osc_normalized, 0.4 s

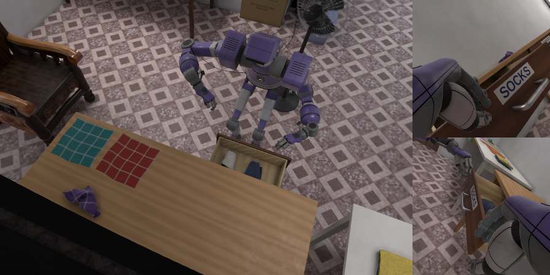R 336 -209 863, 6 16 -99, 33 93 17, 36, tips 15 21 124, 24 72 125, 6 72 125, -10 40 66. L 359 258 760, 55 -42 -73, -57 45 -69, 6, tips 15 -36 124, 24 -57 125, 6 -57 125, -10 -40 66. Base. Camera 1272 197 2184, -47 -21 -86, -43 90 1

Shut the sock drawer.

[0.000, 0.000, 0.000, 0.000, 0.000, 0.000, 0.25, 0.000, 0.000, 0.000, 0.000, 0.000, 0.000, 0.000, 0.000, 0.000, 0.000, 0.000, 0.000, 0.121, -0.150, -0.236, -0.060, -0.075, 0.204, 0.89, 0.000, 0.000, 0.000, 0.000, 0.000, 0.000, 0.000, 0.000, 0.000, 0.000, 0.000, 0.000, 0.000, 0.000, 0.000]
